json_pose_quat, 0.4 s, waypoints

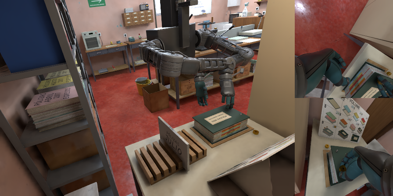R 486 -53 86, 0 1 -100, 65 -76 0, 16, tips 15 32 124, 24 63 126, 6 63 124, -10 42 56. L 343 -53 60, 80 -55 -24, 20 -14 97, 41, tips 15 -19 124, 21 -74 125, 4 -75 125, -13 -75 121. Base. Camera 918 -785 569, -78 43 -45, 54 83 -12
{"right": {"position": [0.486, -0.053, 0.086], "rotation": [0.003, -0.938, -0.347, -0.003], "gripper": 0.016, "thumb": [0.015, 0.032, 0.124], "index": [0.024, 0.063, 0.126], "middle": [0.006, 0.063, 0.124], "ring": [-0.010, 0.042, 0.056]}, "left": {"position": [0.343, -0.053, 0.060], "rotation": [0.544, 0.699, 0.365, 0.285], "gripper": 0.041, "thumb": [0.015, -0.019, 0.124], "index": [0.021, -0.074, 0.125], "middle": [0.004, -0.075, 0.125], "ring": [-0.013, -0.075, 0.121]}, "base": [0.000, 0.000, 0.000]}

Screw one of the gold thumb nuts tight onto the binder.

{"right": {"position": [0.486, -0.054, 0.087], "rotation": [-0.003, -0.949, -0.314, 0.000], "gripper": 0.002, "thumb": [0.018, 0.043, 0.121], "index": [0.022, 0.054, 0.123], "middle": [0.006, 0.059, 0.123], "ring": [-0.010, 0.043, 0.055]}, "left": {"position": [0.343, -0.054, 0.060], "rotation": [0.545, 0.699, 0.366, 0.284], "thumb": [0.015, -0.018, 0.124], "index": [0.021, -0.075, 0.125], "middle": [0.004, -0.076, 0.125], "ring": [-0.012, -0.075, 0.121]}}
